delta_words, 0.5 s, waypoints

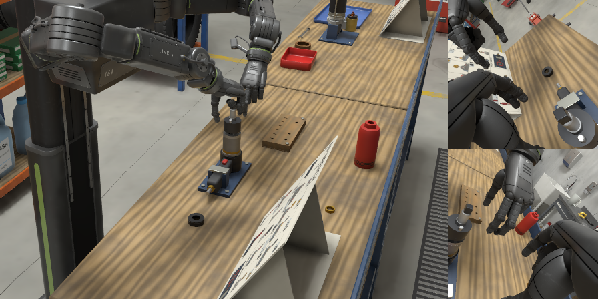R 37 670 1377, 11 98 14, 82 -17 54, 38, tips 12 5 104, 13 73 106, 6 36 62, -8 34 55, -18 33 50. L 82 708 1501, -3 100 0, 26 1 97, 60, tips 12 -5 105, 20 -76 106, 5 -77 105, -9 -34 55, -18 -33 50. Base. Camera 920, 2 49 87, 100 -4 0

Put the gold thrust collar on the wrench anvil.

R right 0 open 1t500500500i500500500m500500500r500500500l500500499 L right 125 down 87 near 89 tipaway 1 ccw 26 tipright 1 close 23t500489500i500513500m500513500r500500500l500500500 B500500500
